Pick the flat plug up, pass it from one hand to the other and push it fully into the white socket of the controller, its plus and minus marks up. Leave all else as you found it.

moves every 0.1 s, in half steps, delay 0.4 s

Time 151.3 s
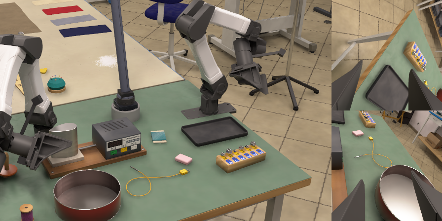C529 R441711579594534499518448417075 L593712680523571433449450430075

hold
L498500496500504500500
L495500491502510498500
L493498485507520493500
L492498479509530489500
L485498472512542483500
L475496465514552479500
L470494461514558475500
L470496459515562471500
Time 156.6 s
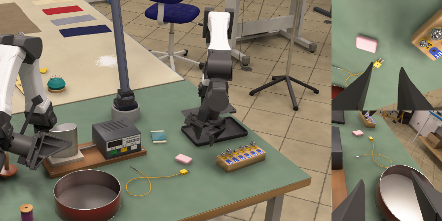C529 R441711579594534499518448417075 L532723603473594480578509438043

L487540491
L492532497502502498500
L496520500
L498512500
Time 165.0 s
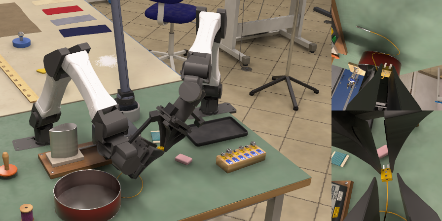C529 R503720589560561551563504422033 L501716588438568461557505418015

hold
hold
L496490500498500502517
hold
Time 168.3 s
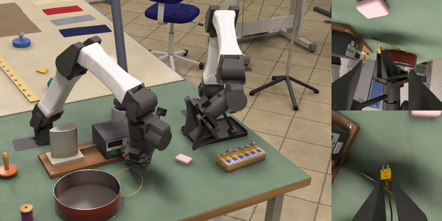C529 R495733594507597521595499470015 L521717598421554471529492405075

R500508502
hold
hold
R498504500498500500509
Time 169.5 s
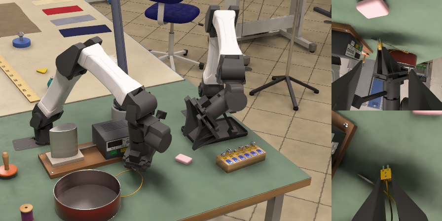C529 R495736594508598519595498470016 L521717598421554471529492405075

R497508492473502507500
R497514490471502509500
R495518487469502511500
R494524483469502511500
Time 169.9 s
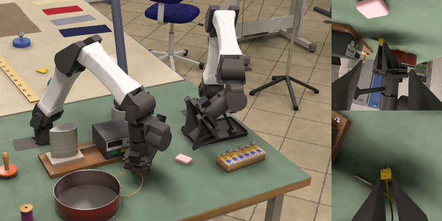C529 R495738594508599510595495470016 L521717598421554471529492405075

R492530481467504513500
R490534479467504513500
R492538481466504515509
R493538487468502515500
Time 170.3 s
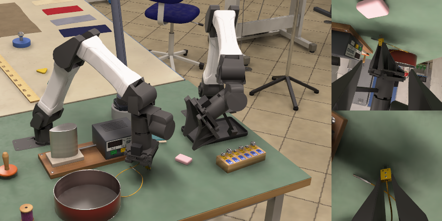C529 R495738594504600495595494470016 L521717598421554471529492405075

R495534493473502513500
R496528498481500510500
R498524502487500507500
hold
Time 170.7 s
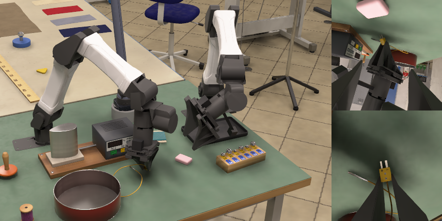C529 R494740591498597475595494469016 L521717598421554471529492405075

hold
hold
hold
hold
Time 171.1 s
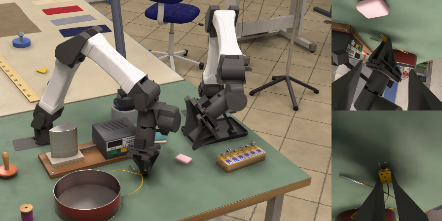C529 R494742590494593463595494470016 L521717598421554471529492405075

R496510502506500501505
R496502500510500499500
R498490502516500498500
R500478502520498496500
R502470500523492494500
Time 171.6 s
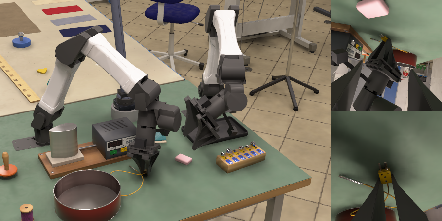C529 R494742590494592462595494470016 L521717598421554471529492405075

R502470502523484494500
R497482508520472500500
R495492514516462504500
R496498520514452505500
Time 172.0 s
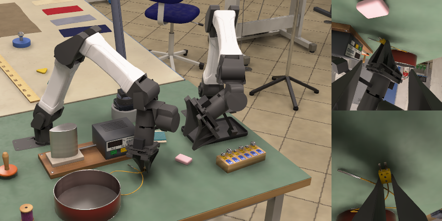C529 R494740590497596472595495470015 L521717598421554471529492405075

R496500524512448505500
R496498520510448505500
R496498520508448503500
R496498520508448503500
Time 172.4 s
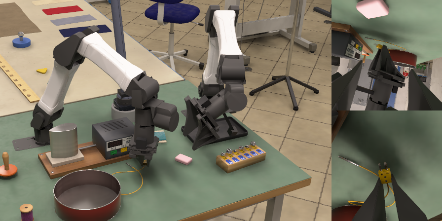C529 R494737592501599484599497489015 L521717598421554471529492405075

R494498520508450503500
R494498522506456501500
R492496521504466498500
R488498523502478498500
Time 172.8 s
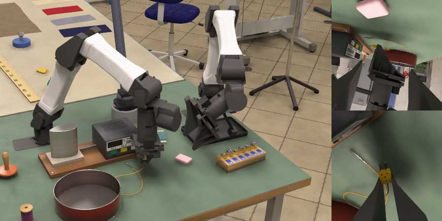C529 R493736596503599490597499522015 L521717598421554471529492405075

R486496523
R488496519
R493496513
hold
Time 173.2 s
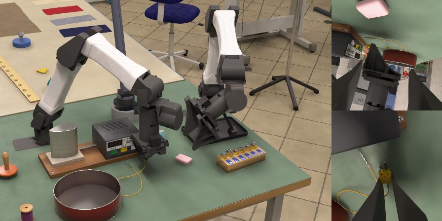C529 R492736600505600495588498547015 L521717598421554471529492405075

R500498504500500500500
hold
R502498502
hold
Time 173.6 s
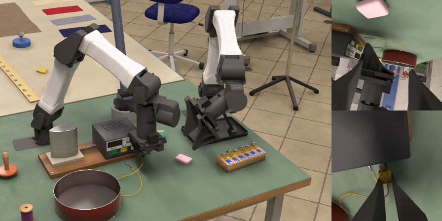C529 R490736603505600495587498549015 L521717598421554471529492405075

R502498504
R501498508500500498500
R499500510
R499500512500498498500
R499500512
R501498510
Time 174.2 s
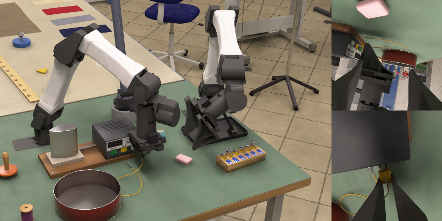C529 R489736603505600495587498549015 L521717598421554471529492405075

hold
R502498504500500496500
hold
hold
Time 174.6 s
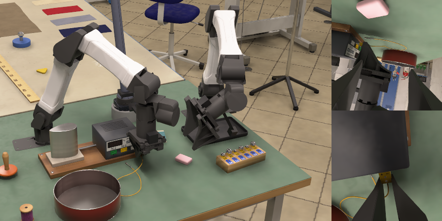C529 R489736605505600496587498550015 L521717598421554471529492405075

hold
hold
hold
hold
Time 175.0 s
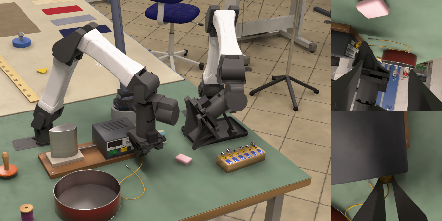C529 R489736605506600496587497550015 L521717598421554471529492405075

hold
hold
hold
R498496502498500500500
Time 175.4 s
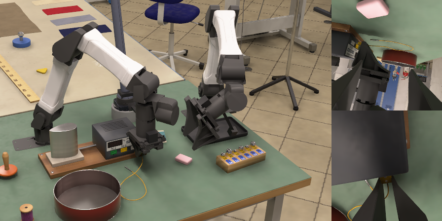C529 R489736605506600496587497550015 L521717598421554471529492405075

R496496504
R495498506498500500500
R495498508
R491498515502500502500
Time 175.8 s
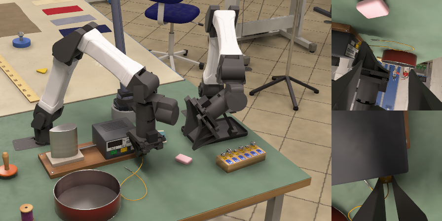C529 R489736605506600496587497550015 L521717598421554471529492405075

R486498521506500505500
R479498526509500507500
R471498533511498509500
R462500541515498513500
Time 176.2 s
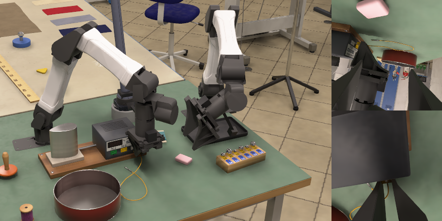C529 R488736606506600495587498550015 L521717598421554471529492405075

R455500548516496518500
R455500548518496518500
hold
hold
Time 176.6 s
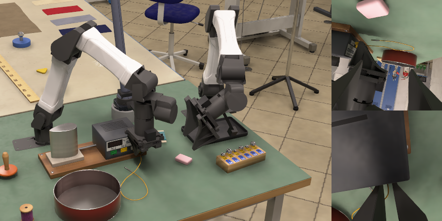C529 R488736608505600496587497550015 L521717598421554471529492405075

R442496563524496524500
R426494577531496531500
R406492596538496540500
R389488614546494547500
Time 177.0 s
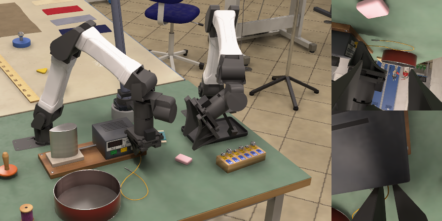C529 R487736608506600496587497550015 L521717598421554471529492405075

R371482630553494553500
R360478639557496560500
R349474648562494566500
R341470654566494571500
R341468650
hold
